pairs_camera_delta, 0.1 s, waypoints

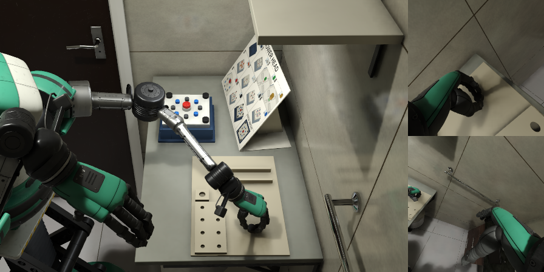R -150 140 733, -1 72 69, 98 14 -13, 96, tips 15 -12 123, 21 106 124, 4 106 125, -13 107 122, -28 104 102. L 144 272 1343, 1 72 69, -99 -11 13, 17, tips 15 -30 124, 24 -63 125, 7 -61 126, -10 -40 62, -21 -40 56. Base. Camera 1154, 1 -72 -69

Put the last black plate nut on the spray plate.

R: position x=-1 y=+0 z=+0 rotation rx=-0.1 ry=+0.1 rz=+0.1 thumb thumb_x=+0 thumb_y=+0 thumb_z=+0 | L: position x=-31 y=-55 z=+13 rotation rx=+0.1 ry=-7.4 rz=-7.2 grip=-15 thumb thumb_x=+1 thumb_y=-14 thumb_z=-4 index index_x=-1 index_y=+7 index_z=-1 middle middle_x=-1 middle_y=+8 middle_z=-3 ring ring_x=+0 ring_y=-1 ring_z=-5 little little_x=+0 little_y=-1 little_z=-3 | base forward=+0 left=+0 turn_left=+0.0
